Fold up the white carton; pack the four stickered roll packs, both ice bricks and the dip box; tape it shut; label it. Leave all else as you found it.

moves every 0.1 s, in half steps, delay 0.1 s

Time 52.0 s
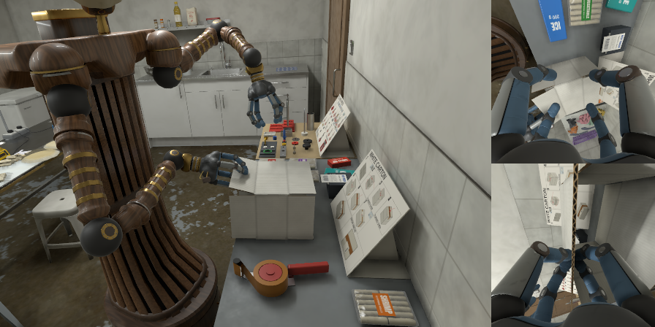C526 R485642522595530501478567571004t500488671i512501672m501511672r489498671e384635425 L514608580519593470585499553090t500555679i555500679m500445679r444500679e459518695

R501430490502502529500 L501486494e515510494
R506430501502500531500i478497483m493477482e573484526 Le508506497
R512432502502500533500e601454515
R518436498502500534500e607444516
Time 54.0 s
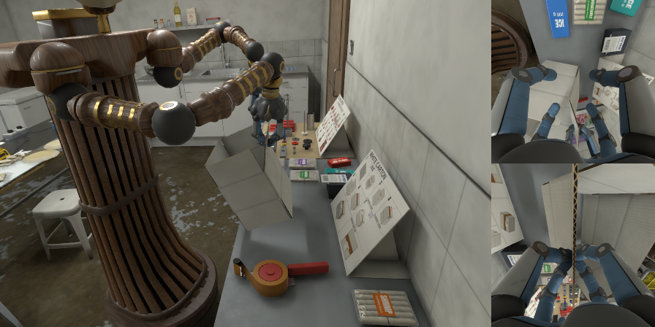C526 R509610518487599508439486578004t500488671i512501672m501511672r489498671e446559437 L515604579517594471583502556090t500555679i555500679m500445679r444500679e462520693

R504518499500498512500e513504524
R498518498e506510513
R503514496500502500500e505508509
R515516494e506508513
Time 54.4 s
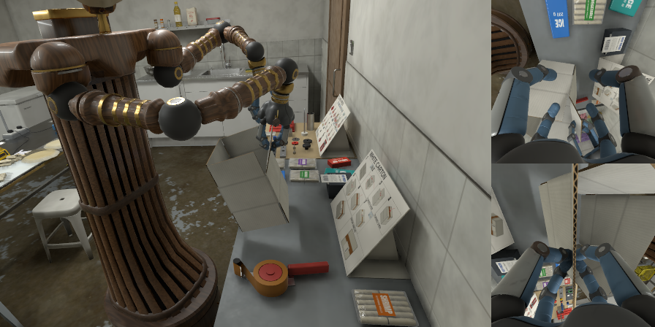C526 R510614518478597509440479577004t500488671i512501672m501511672r489498671e448558442 L515604579517594471583502556090t500555679i555500679m500445679r444500679e462520693

R531520494500502500500e516508528
R549522492500502500500e521504539
R560530490e524510548
R562532488500502498500e520510547
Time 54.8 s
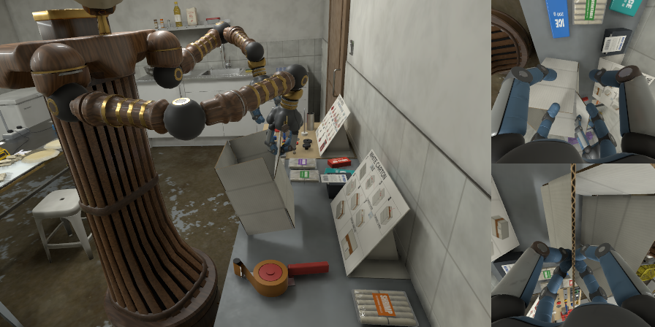C526 R520619516478597510441479578004t500488671i512501672m501511672r489498671e451560446 L515604578517594471583502556090t500555679i555500679m500445679r444500679e462520693

R558536487500504498500e522512551
R548536488e520510549
R538532491t500512492i479497485r528509476
R527522493
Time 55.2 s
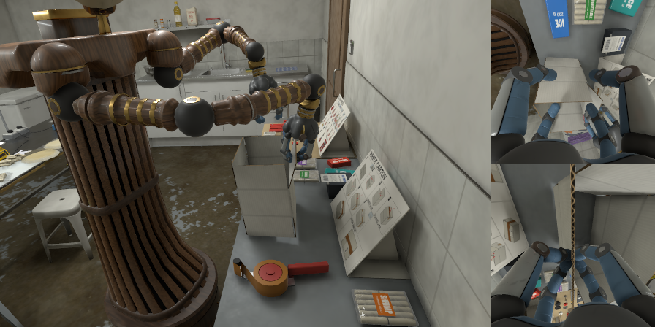C526 R532628514477597511443478579004t500488671i512501672m501511672r489498671e455562456 L515604578517594471583502556090t500555679i555500679m500445679r444500679e462520693

R517514496
R506508497
R498502500500502498500
R496498499
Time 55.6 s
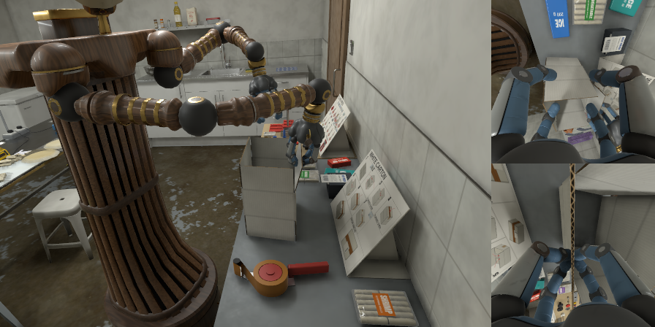C526 R536631513478597510443478579004t500488671i512501672m501511672r489498671e457563461 L515604579517594471583502556090t500555679i555500679m500445679r444500679e462520693

hold
hold
hold
L486500454
L476502408
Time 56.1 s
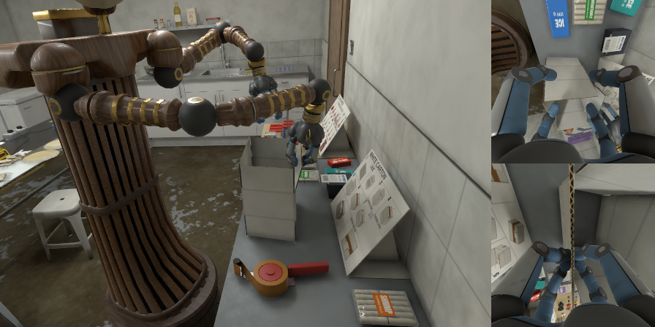C526 R536631514478597511443478580004t500488671i512501672m501511672r489498671e457563461 L514604578517594471582502557090t500555679i555500679m500445679r444500679e462520693

L474502390502500500500
L474502390e598518416
L474502394e592528413
L473504398498498498500e581512406
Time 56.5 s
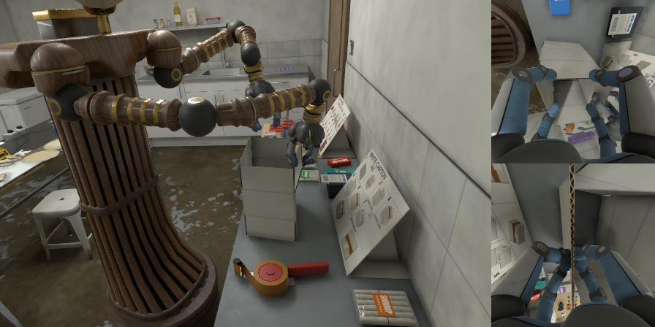C526 R536631513478597511443478580004t500488671i512501672m501511672r489498671e457563461 L509606553516595472582502556090t500555679i555500679m500445679r444500679e482520677

Rm491476482r529509475 L472514406e569502404
L472528420
L476548452500500500500
L478560487
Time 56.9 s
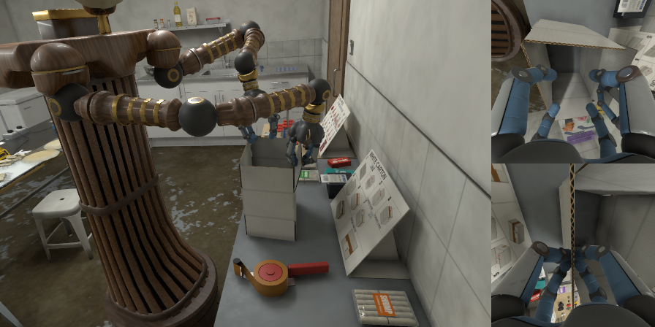C526 R536631513478597511443478579004t500488671i512501672m501511672r489498671e457563461 L504611534518595472582501557090t500555679i555500679m500445679r444500679e497521657

L467548506
Rt500509494i484497490m493481487r523503482 L450528510e506516497
Rt500503498i494499497m497493496r508503495 L440516508e505506495
Rt500499500i501500500m500501500r499500500 L445504507i502499500e503504496
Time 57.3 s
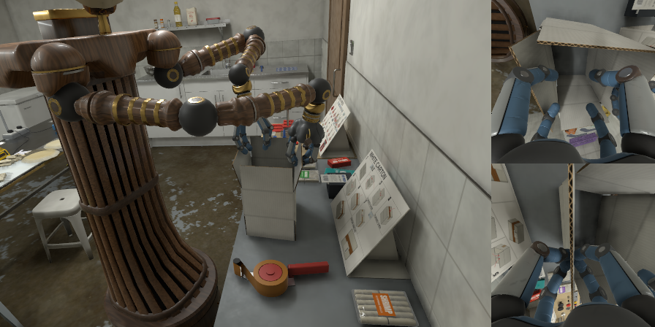C526 R536630514478597511443478579004t500487672i512501672m501511672r489498671e457563461 L497620535517595472582502557090t500555679i552501679m500445679r444500679e501527653

Rt500499500r499500500 L482468502i504498500e491482505
Rt500499499i501500499m498501499r498500499 L520432501t500502500i506498500m500498500r499500500
Rt500498499i501499499m497501499r498500499 L532424518500500502500t500508500i512498499m500491500r493500500
Rt500493501i507500501m498507501r492500502 L531438542499500504500t500513500i515499500m500487500r488500500
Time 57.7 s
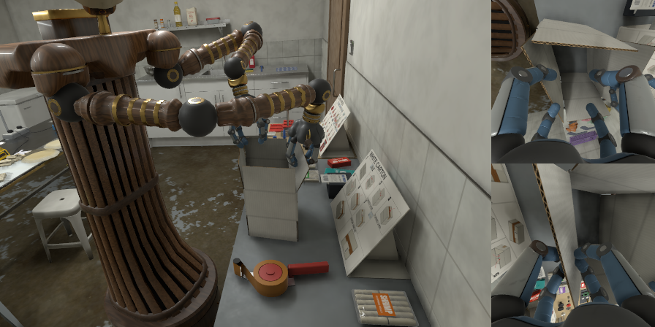C526 R536631513478597511443478579010t500485672i515501673m503514672r487498671e457563461 L496611536517595472582502557092t500556679i556500679m500444679r444500679e499522654

Rt500487505i511500504m497514505r487501505 L534468567499500508500t500516500i516500500m500484500r484500500e451506578
R496496499t500484506i513500505m498516506r486501506 L539494584501500510500t500517500i516501500m500483500r482500500e446520588
R500484498t500485505i510500504m499511504r489501504 L542504592501500508500t500517500i516501500m500482500r482500500e443528583
R504470497t500495503i507500503r493501503 L540506592501500508500t500514500i514501500m500485500r485500500e444532575
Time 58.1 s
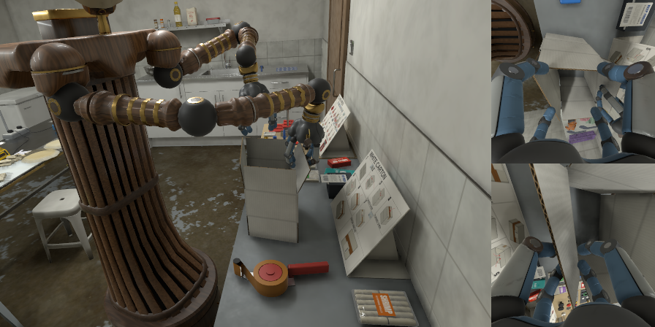C526 R536630514478597511443478580039t500469678i526500677m500528677r474499676e457563461 L504606552512595472582507557132t500576679i576500679m500425679r425500680e488522671

R507450493t500501501m500502502 L539504590503500510500i509500500r490500499e449534566
R509438491m500501501 L539504590503500510500e450530558
R509430491 L539506590503498508500e453526548
R508426485498504500500t500498499i504500500m500503500r496500500 L537510588503498508500e461526539
